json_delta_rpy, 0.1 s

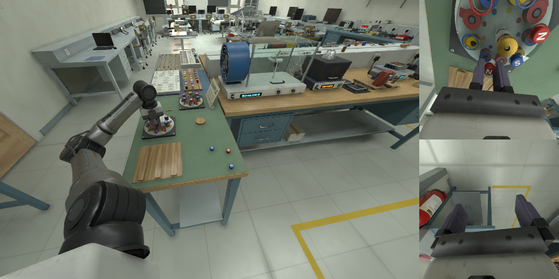R 363 -514 236, 0 0 -100, 0 100 0, 94. L 135 704 69, 0 0 -100, 100 6 0, 20. Base. Head 69 45. Camera 189 76 511, 25 67 -70, 93 -36 0

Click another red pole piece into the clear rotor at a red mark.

{"left": {"position": {"x": -0.3, "y": 0.8, "z": -0.5}, "grip": 0.02}}
